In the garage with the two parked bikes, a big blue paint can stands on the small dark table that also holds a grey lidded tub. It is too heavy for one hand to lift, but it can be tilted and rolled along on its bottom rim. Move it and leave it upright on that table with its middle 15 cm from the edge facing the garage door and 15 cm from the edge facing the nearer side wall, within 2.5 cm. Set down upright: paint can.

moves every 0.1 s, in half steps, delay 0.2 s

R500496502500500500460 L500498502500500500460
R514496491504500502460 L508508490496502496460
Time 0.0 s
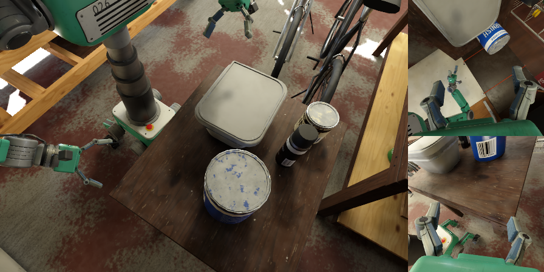C562 R431663315583555507480542411116e362554293 L519604385478556420578461451116e540531502

R535494475512500506460 L519522467492506488460
R555494462520502509460 L530534451489508482500
R562492456522502509460 L538540443489510478460
R564492452524502509460 L540540439489510476460
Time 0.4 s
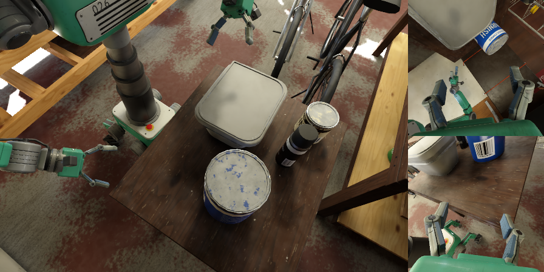C562 R436663311582556511479547414084e364553293 L522608380479554419574454450102e543534498

R568490448524504511460e588482499 L540542435489510476460
R574490443524504511464e610478504 L544544430489512474460
R578488443526504511500 L547544428491512474467
R578488443526506511500 L547542426493510474500
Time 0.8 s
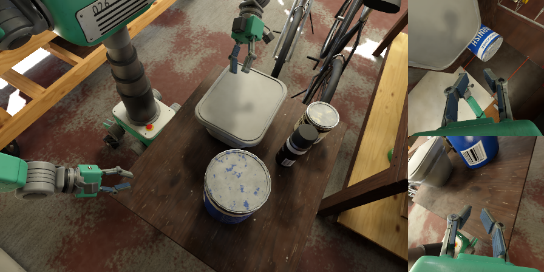C562 R451662299578560520473560425017e377550292 L531617365481552417560439449020e550545486

R578486443526506509500 L545538426495510474500
R576486443524506509500 L543536428497512474500
R574486445524506509500 L541534428499512474500
R572486449522506509500 L540532433499510474500
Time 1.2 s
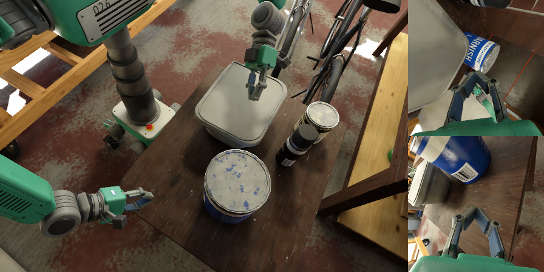C562 R468660286573561530466571439000e401549295 L541627349483552416543427447000e554558472

R568488451522508509500 L536526435501510476500
R562486456520508507500 L534522439503510478500
R557486460518506507500 L530518443505510478500
R551488464518506507500 L522514451505510480500e480546441
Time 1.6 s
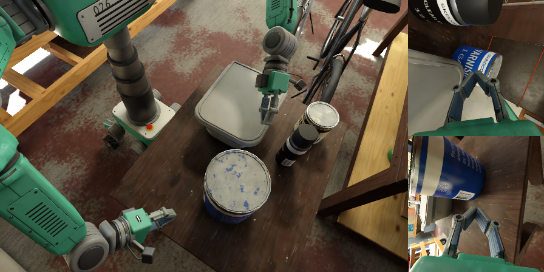C562 R484658274570560538458578453000e417556297 L550635333485555418524421443000e552569458

R545488468516508505500 L518510457507510484500e476540445
R529490481510506504500 L515506471506506488500e480532457
R512492494 Le489516478
hold
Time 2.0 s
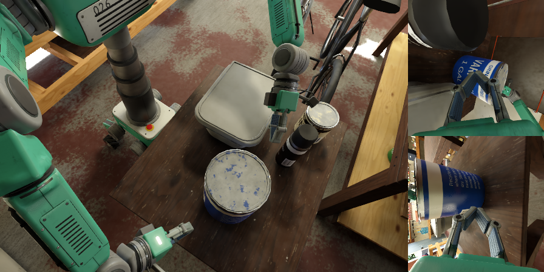C562 R495656266569559543452581466000e425565298 L555639322487561422509422438000e548577445

hold
hold
L500498502
R498496504
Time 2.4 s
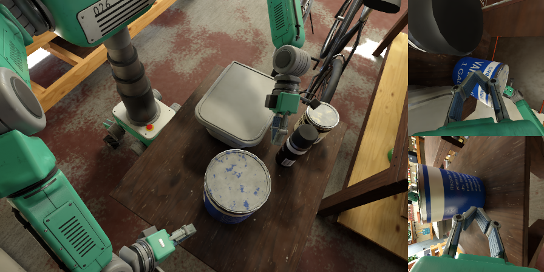C562 R496656266569559543452581466000e426567298 L555639321488562422507422437000e547578444

R498494506
hold
hold
hold
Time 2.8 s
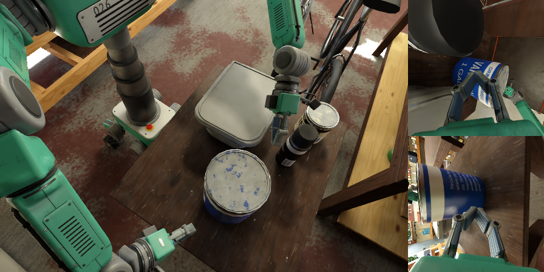C562 R495656266569558543452581466000e426566298 L555639321488562422507422437000e547578443

R521502521502500500500 L484500489502502500500
R541506539504500502500 L467506475
R548508542e537516519 L463510467502502500500
R543506536e533514519 L467508467
R533504531e527514515 L471504473
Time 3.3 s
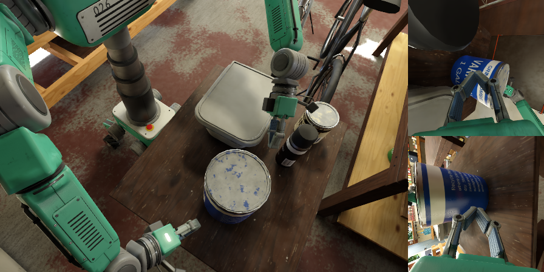C562 R500657270569558544452581468000e429567300 L552640318487562423507423436000e545578440

R523502523 L477502481
R517498515 L484498489
R512496512 L488496494
R510494512 L490494496
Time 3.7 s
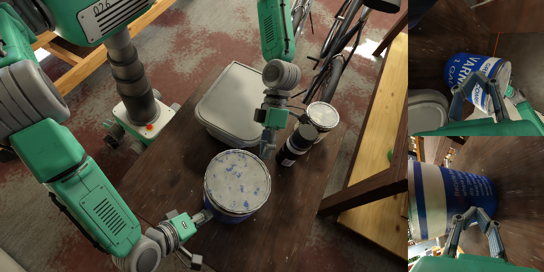C562 R508659276568558544451581468000e434568303 L546642311486563423506423436000e540580433

R515494515 L490496496
R517494519 L490498496
R521494521 L486494493
R517494517504500496500 L477480485
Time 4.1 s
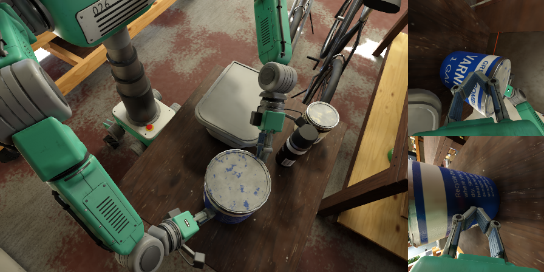C562 R508659276568559543451581468000e435568303 L544642310487563423506423436000e539580432

R510496510506500494500 L465464475
R502496498512500494500 L447448460496504502500
R500498490516500495500 L430444452494508500500
R504498488516502497500 L423456461494516498500
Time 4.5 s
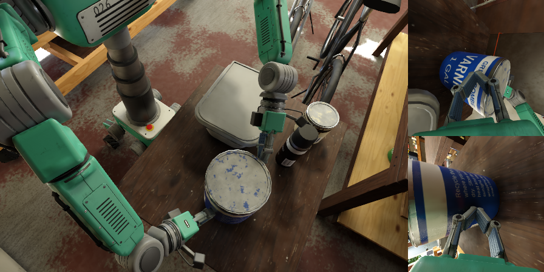C562 R508659276569557544452582469000e434568303 L544640308488564424507424435000e537577430

R508498492514502497500 L419472479494522500500
R514496499510502498500 L416488501494528500500
R520492505508502496500 L412498515494534500500
R522490511506502494500 L409504519494536500500
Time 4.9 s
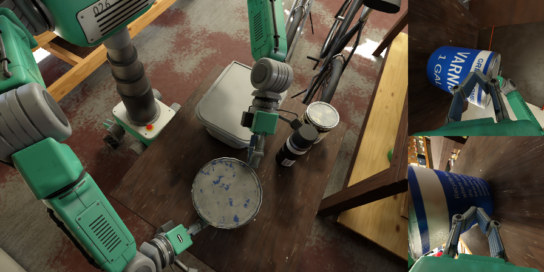C562 R505660271569552550453585478000e431577299 L533631302483562423501422437000e533575426

R521490517506502494500 L407508517494536500500
R515490519510502494500 L406510511494534500500e495550486
R517490523510500494500 L410512505494532500500
R517488529508498496500 L426518505494528498500
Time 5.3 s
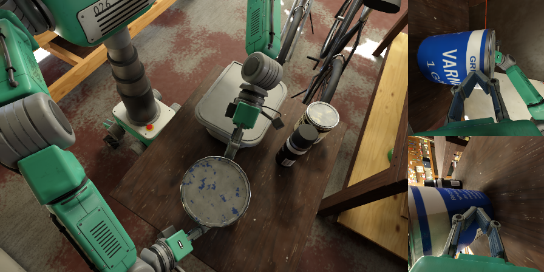C562 R506661269571548551454587482000e431581298 L518629308465558427486419443000e537577430

R515488537506498500500 L438528512496526498500
R512488544500498502500 L459540526498518498500
R510488544494496504500 L477548533500510498500
R503492540492496504500 L491552534
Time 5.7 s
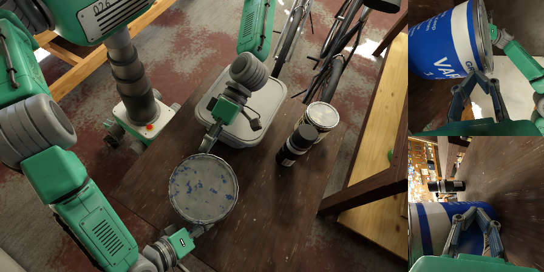C562 R508660271573546552454588487000e431582299 L503630312450554433475416451000e539583432

R501494532494496502500 L495550528
R497496520498496500500 L497542516
R496496512500494498500 L496526506
R500498498 L496510506
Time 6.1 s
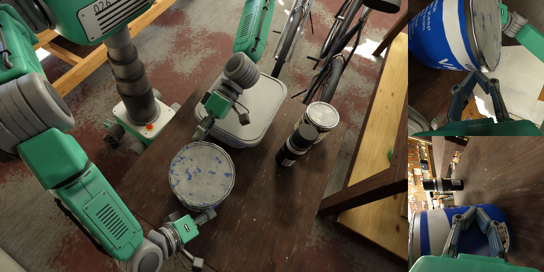C562 R509659277571551548451585481000e433574301 L499638323446554435472416453000e544586438

R502498490 L493506514502498498500
R502496490 L493498514
hold
L500494506
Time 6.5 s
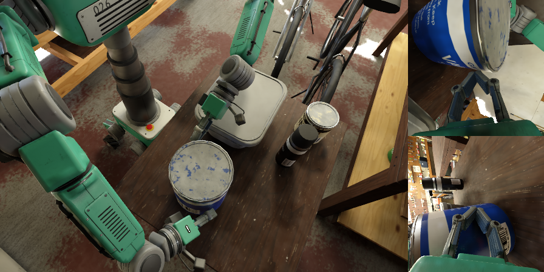C562 R510659276570551550452586480000e433575301 L498642325447555435472417452000e545585439

hold
hold
hold
L500494504
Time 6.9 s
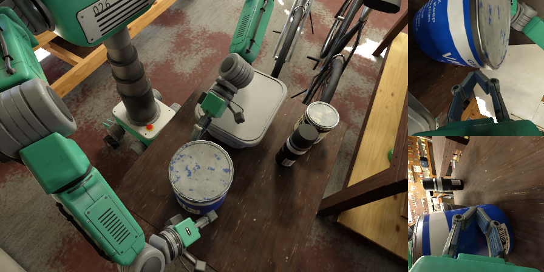C562 R510659275570551550452586480000e433575301 L498642326448555435472417452000e545584440

R498494504 L500492506
hold
L498496504
hold
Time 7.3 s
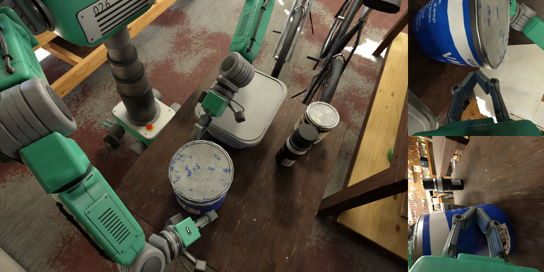C562 R510659275570551550452586480000e433575301 L498641326448555435472417452000e545584440

hold
R474496491494506506500 L516496509508502498500
R445494480490510512500 L536494513514500497500
R428492489497510514500e480458497 L558492506512492504500e504508508
R420496507505510514500e478462497 L572496495506482508500e510524510
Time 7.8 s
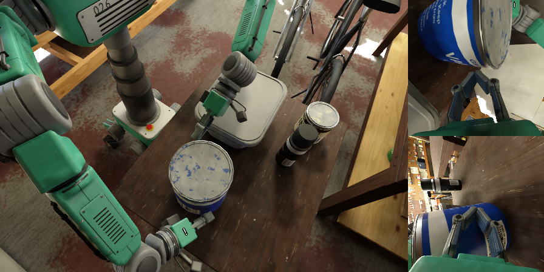C562 R506659274570554546449584479000e432573301 L501641327448558437471419449000e545583440

R423498529506508512500e476458499 L579500477502478510500
R430496545508508512500 L573498463500476512500
R446496550508506510500 L555496458500478510500
R464496549506506508500 L537498461500482508500
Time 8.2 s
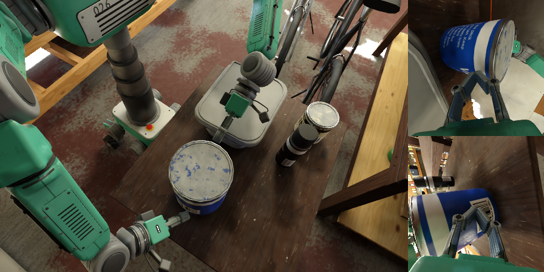C562 R490659276568559543440579485000e426561300 L516641324452558434483420442000e547585442

R485496537504504506500 L515498469498488506500
R503496524502502504500 L499498482498492504500
R511496516 L490496490
R512496514 L488496494
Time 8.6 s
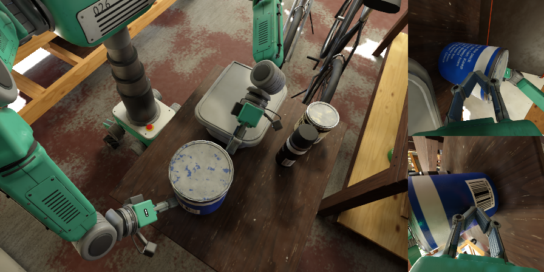C562 R483659284567561542436576491000e423553301 L523641316457555429495420441000e544589438

R517496517 L486496497
R519496519 L482494493
R515496515504498498500 L471480485
R508496510508498496500 L459464475
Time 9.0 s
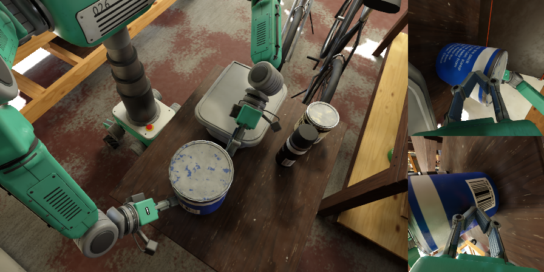C562 R484659285567562541435575491000e424553302 L522641315458555428496420441000e543589436

R502498498514498493500 L441448462496504500500
R500498490516498493500 L430444454496506498500
R503498486514496495500 L425456465496512498500
R511496486510494498500 L421470483496518498500
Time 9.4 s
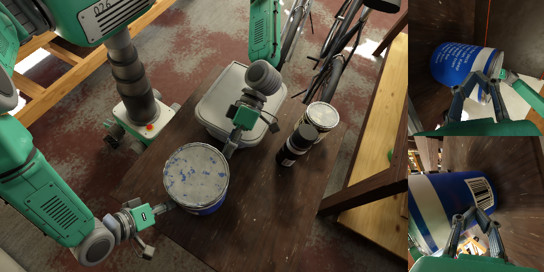C562 R481659282567558547437577495000e422555300 L518636310458556428495420441000e540585433

R518494493502492498500 L420484507496524498500
R520492501496492498500 L415494523496528498500e492520488
R518492509496490496500 L409500529496532498500
R518492511496488494500 L405504527494532498500
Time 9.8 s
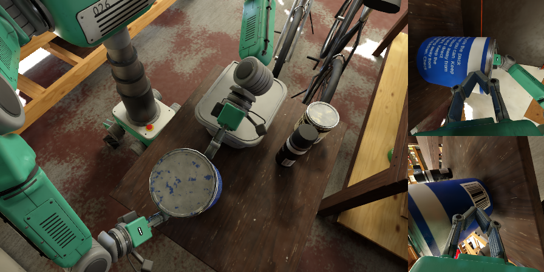C562 R480660277564556552437577495000e422562297 L506630309451555433486419444000e537582429

R518492511496488492500 L407506517494530496500
R521490517498488492500 L412510511496528496500
R517490523498490496500 L420520513496526496500
R515490531496490498500 L437528516498522496500
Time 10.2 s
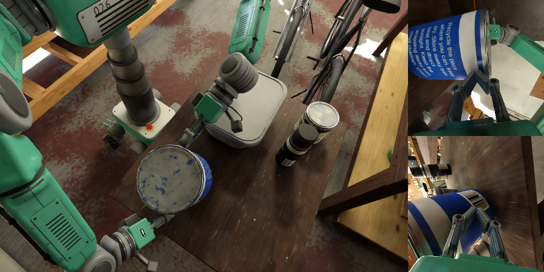C562 R481660276562557554440579487000e423564297 L490628316438553442473416452000e537584430

R513490538492492500500 L461538525500514496500
R510492542492494502500 L481546535500506496500
R501494538492496502500 L487552538e515526517
R497496530492496500500 L489554532504500498500
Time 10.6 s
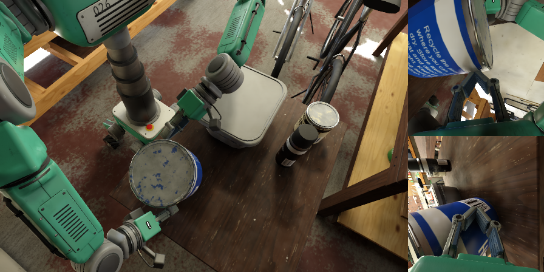C562 R484659280559560553440577479000e425562299 L479631322431552449466415459000e537586430

R495500516496496500500 L491548518
R494500508500496500500 L496528504
L500512494
hold
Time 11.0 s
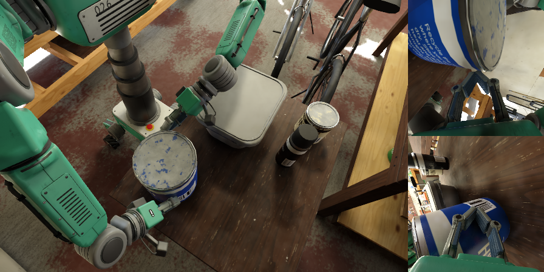C562 R484658284558564550439575474000e426556302 L477641332430553452465416458000e542590435

hold
R498500494 L498500502
R499498480 L497498516
R499488460e508522494 L499490538
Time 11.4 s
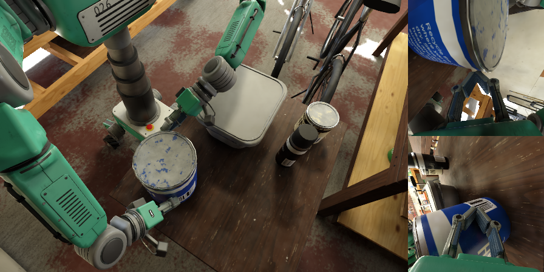C562 R484658284558564551440575474000e426556302 L477641332431553451466416458000e542590435

R492478452498500500540 L508480556500500498540
R482464445498500500540 L524468567500500498540
R470454437500500500540 L537462575500500500540e539478569
R464448435500500500540 L545456570500502500540e537486573
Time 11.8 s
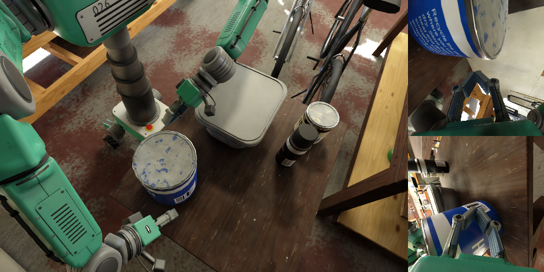C562 R483656274558564551440575474000e426559301 L478639340432554450465416458000e546586441

R464450445500500500540 L544458562500502500540
R477468467500500498540 L527472537500502500540
R492488490500500498540 L509490516500500502540
R500498502500500500540 L498498502500500502540
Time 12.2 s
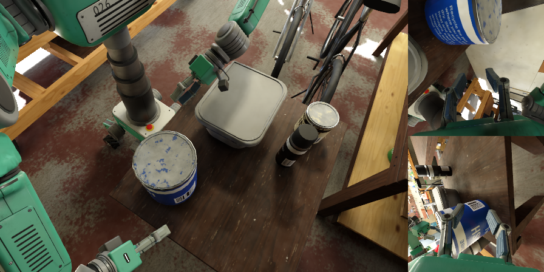C562 R476646261557564551440575474051e421559298 L487631354432554450465416458045e554580456

R500496502498500500531 L498498502500500500537
hold
hold
hold
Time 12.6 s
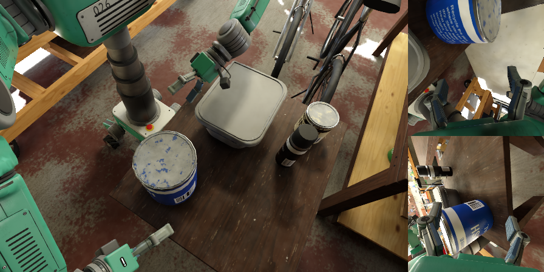C562 R476646260558564551440575473116e420560297 L487630354432553450465416458116e554580458

hold
L500496502
hold
hold
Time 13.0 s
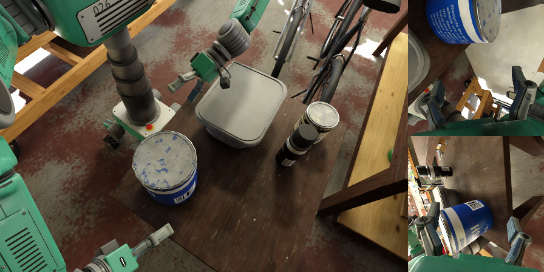C562 R476646260558564551440575473116e420560297 L487630354432553450465416458116e554580458

R500496504
hold
hold
hold
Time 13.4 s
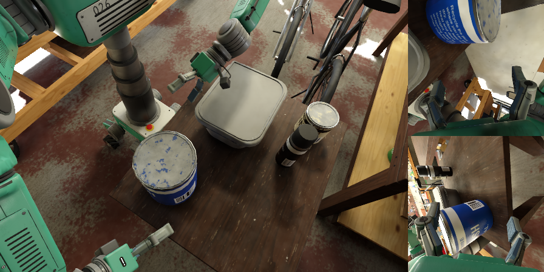C562 R476646260558564551440575473116e420560297 L487630354432553450465416458116e554580458

done
